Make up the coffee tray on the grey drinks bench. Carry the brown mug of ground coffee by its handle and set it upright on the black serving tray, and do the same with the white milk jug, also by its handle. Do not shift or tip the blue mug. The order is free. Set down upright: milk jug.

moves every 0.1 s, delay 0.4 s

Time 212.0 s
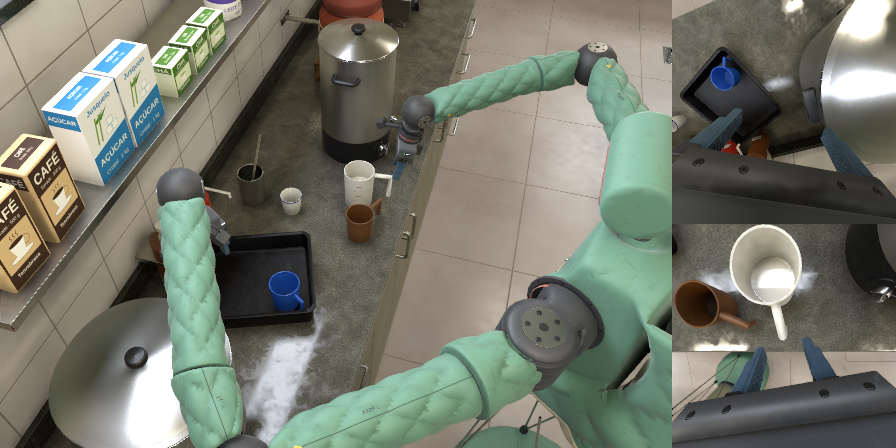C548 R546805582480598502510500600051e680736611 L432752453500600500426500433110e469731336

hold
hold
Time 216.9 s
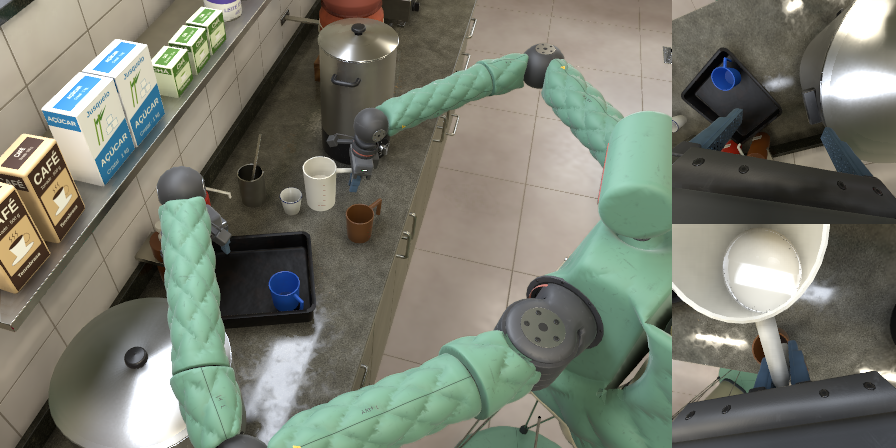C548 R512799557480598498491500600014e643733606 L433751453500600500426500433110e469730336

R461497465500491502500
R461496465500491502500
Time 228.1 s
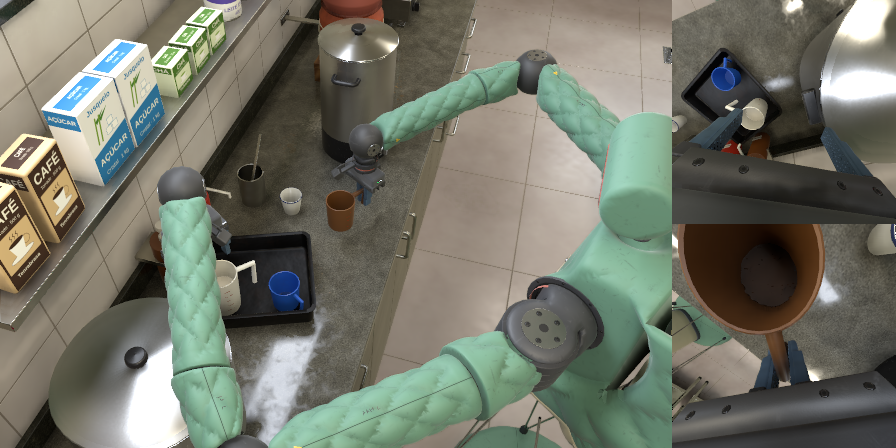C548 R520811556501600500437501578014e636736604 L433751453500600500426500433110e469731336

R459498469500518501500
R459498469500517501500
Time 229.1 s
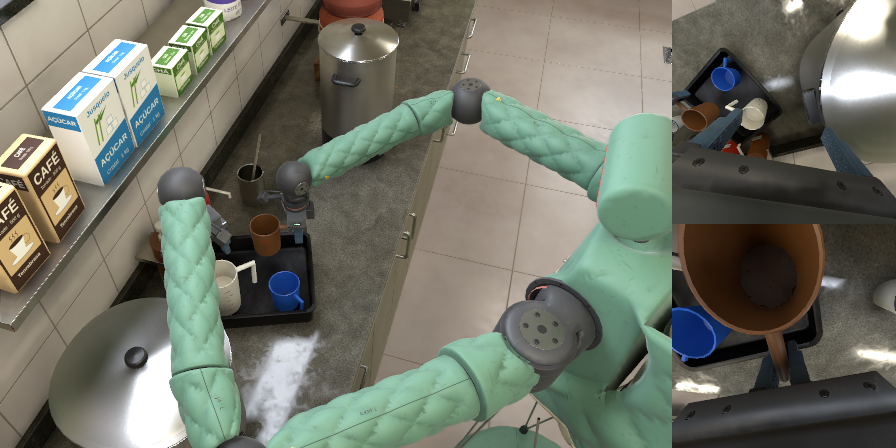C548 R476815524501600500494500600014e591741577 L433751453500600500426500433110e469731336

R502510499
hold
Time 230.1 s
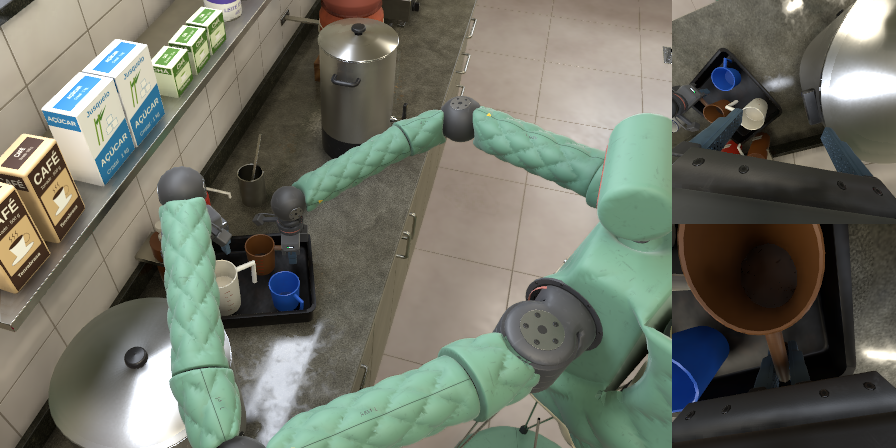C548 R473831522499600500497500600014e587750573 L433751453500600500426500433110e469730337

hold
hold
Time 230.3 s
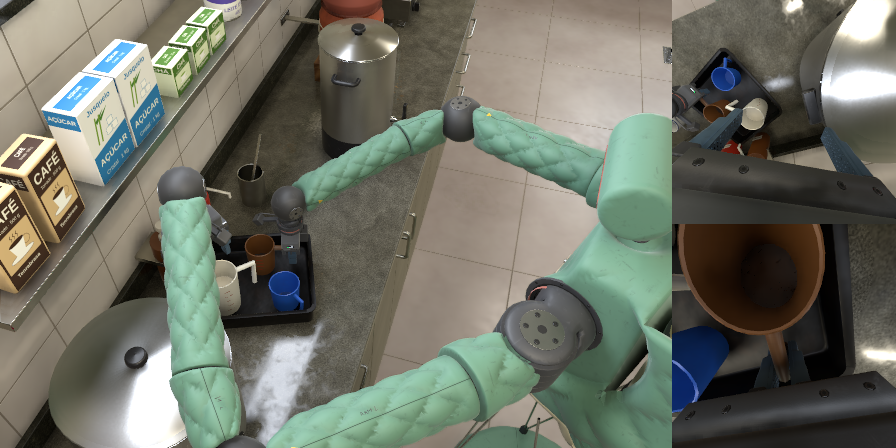C548 R473831522500600500497500600014e587750573 L433751453500600500426500433110e469730337

hold
hold
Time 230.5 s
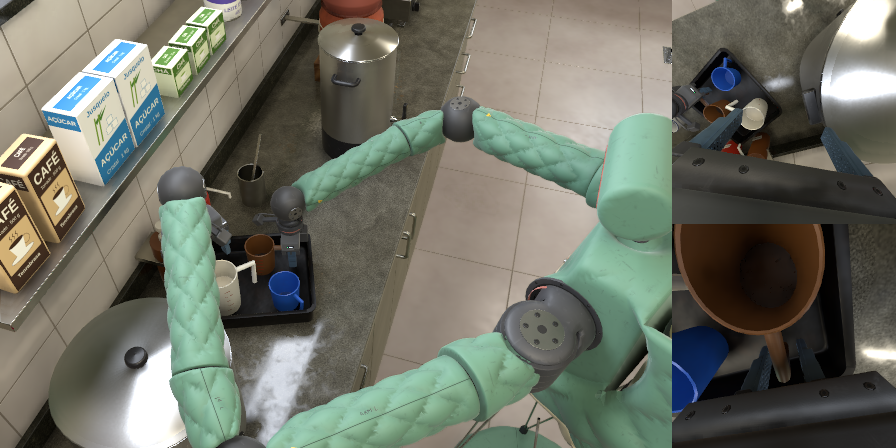C548 R473831522500600500497500600044e587750572 L433751453500600500426500433110e469731337

R501492500
R501483500
R501471500
R503462499
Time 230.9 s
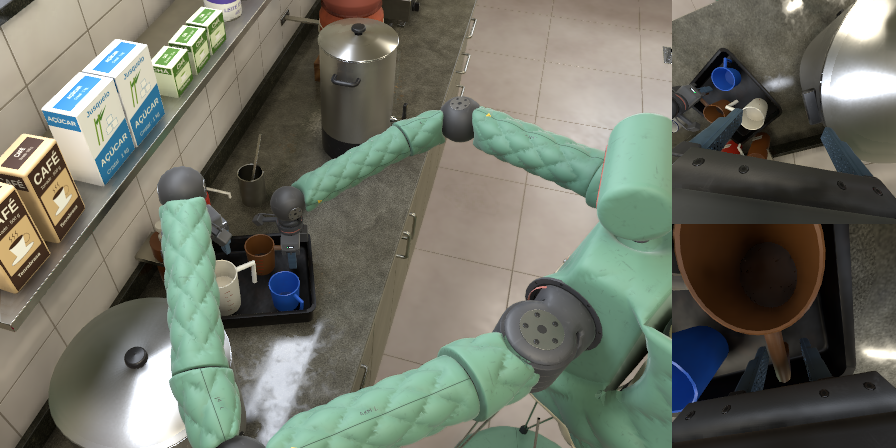C548 R473831522500600500497500600045e587750572 L433751453500600500426500433110e469730337

R507456498
R513452497
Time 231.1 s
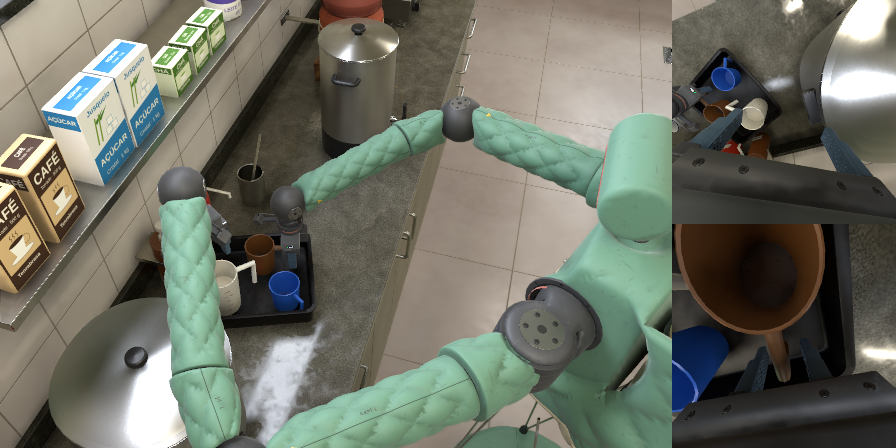C548 R473830522500600500497500600045e587750573 L433751453500600500426500433110e469731336

R526460495
R539471492
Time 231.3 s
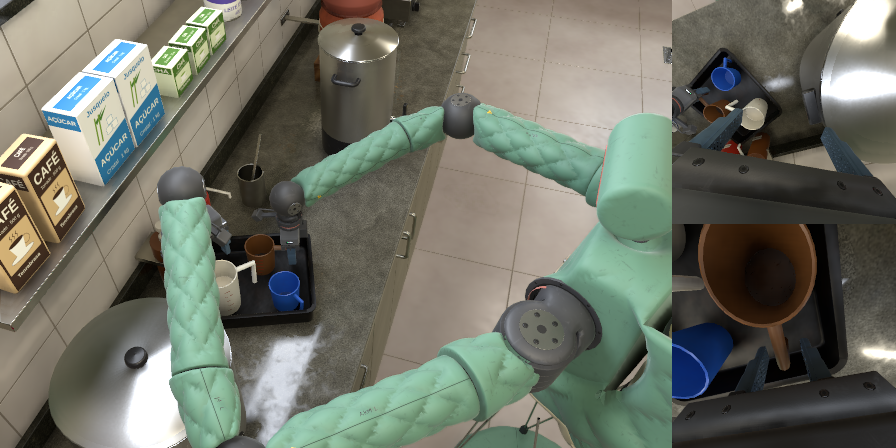C548 R473825522500600500497500600045e587747573 L433751453500600500426500433110e469731336

R545485491500500500500
R542495491
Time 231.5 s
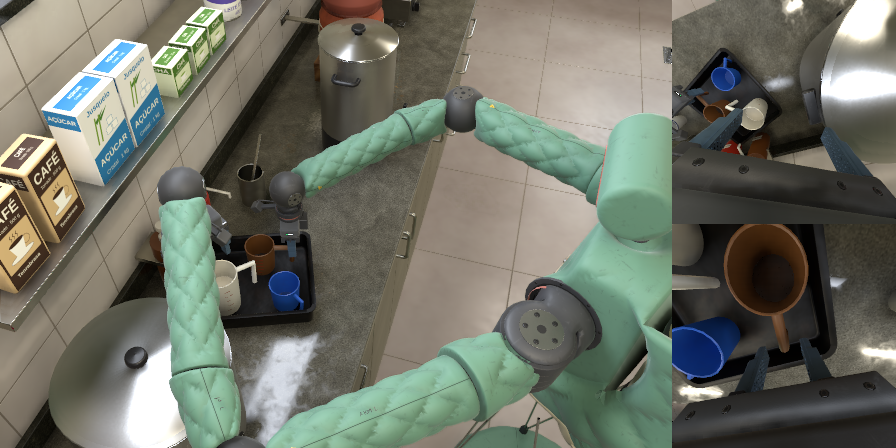C548 R474816522500600500497500600045e588742574 L433751453500600500426500433110e469731336

R533500492
R522500495
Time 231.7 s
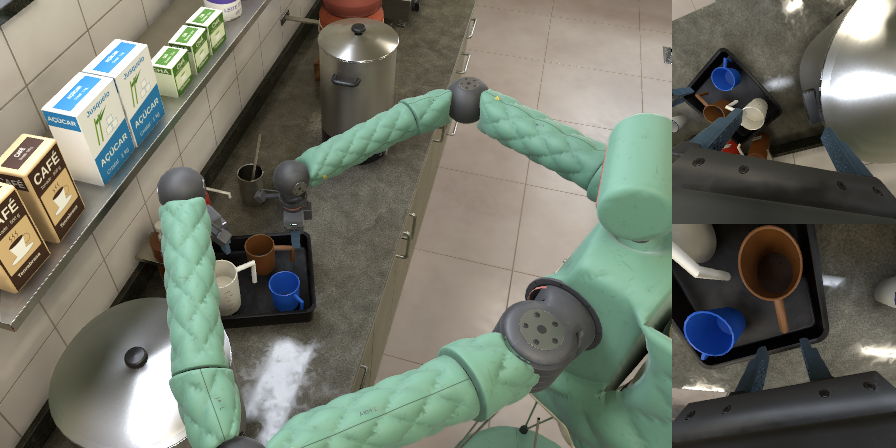C548 R478807521500600500497500600045e592737577 L433751453500600500426500433110e469730336

R512500497
hold
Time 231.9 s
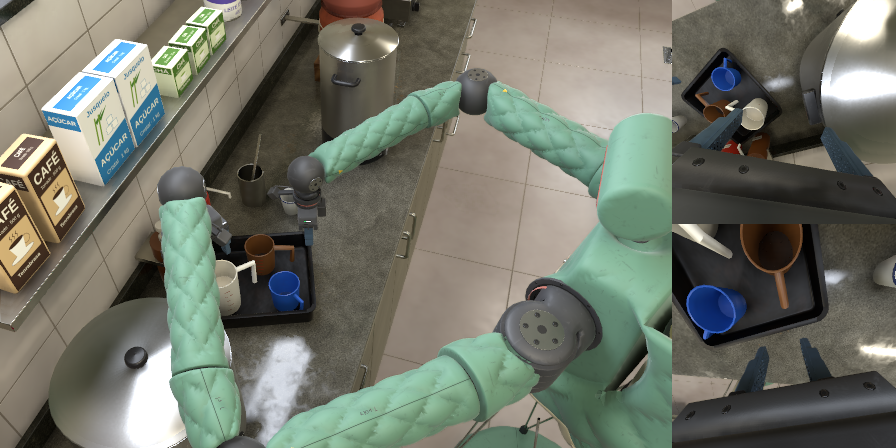C548 R487803519500600500497500600045e597734582 L433751453500600500426500433110e469731336

hold
hold
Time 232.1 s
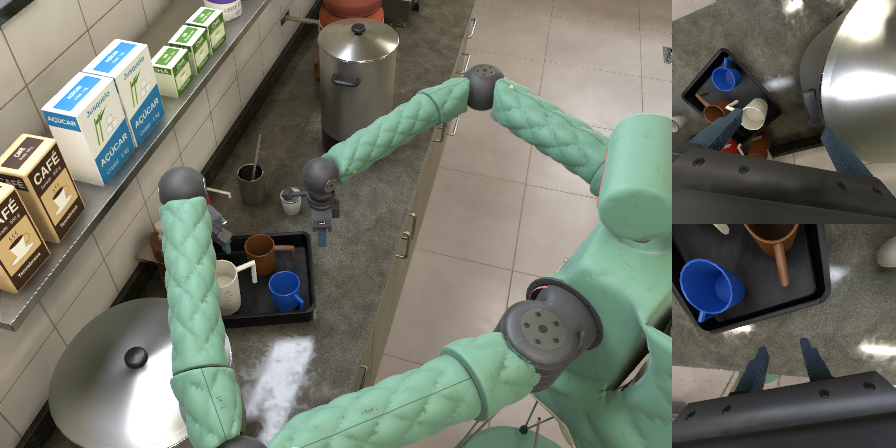C548 R495803517500600500497500600045e601734585 L433751453500600500426500433110e469731336

hold
hold
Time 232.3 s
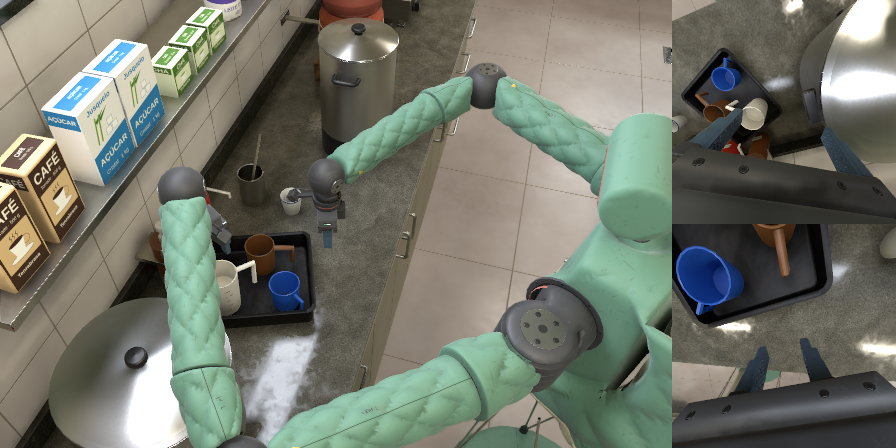C548 R497804517500600500497500600045e603734586 L433751453500600500426500433110e469731336

hold
hold
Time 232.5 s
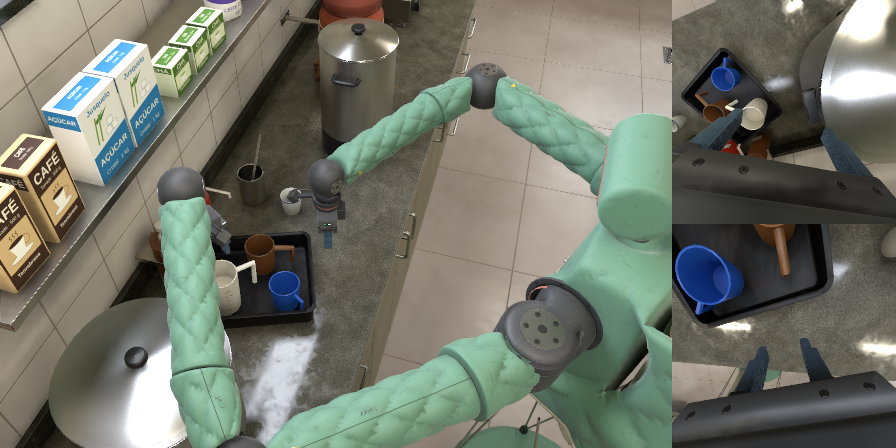C548 R497804517500600500497500600045e603734586 L433751453500600500426500433110e469731336

hold
hold
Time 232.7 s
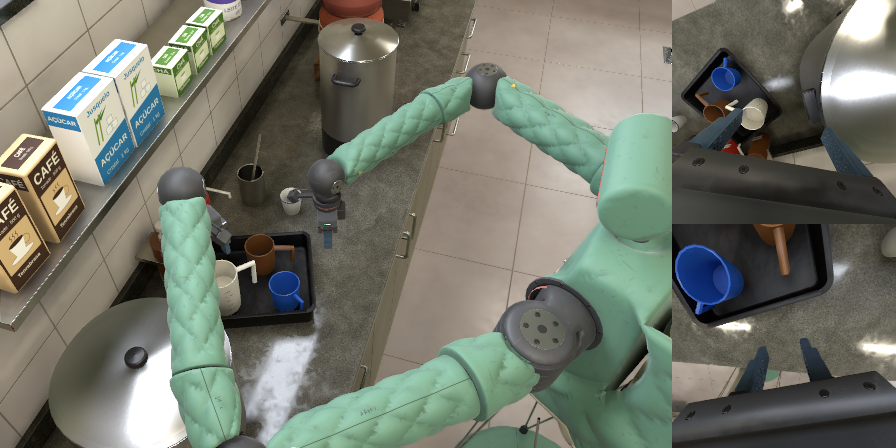C548 R497804517500600500497500600045e603734586 L433751453500600500426500433110e469731337

hold
hold
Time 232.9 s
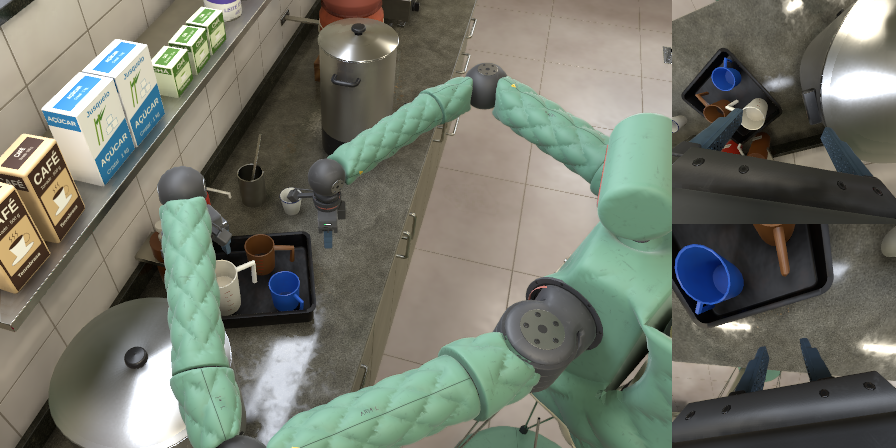C548 R497804517500600500497500600045e603734586 L433751453500600500426500433110e469731337

hold
hold
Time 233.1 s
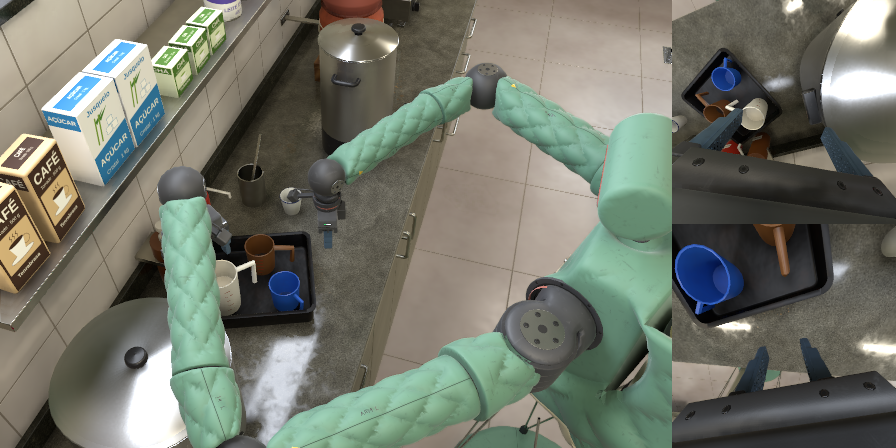C548 R497804517500600500497500600045e603734586 L433751453500600500426500433110e469731337

done
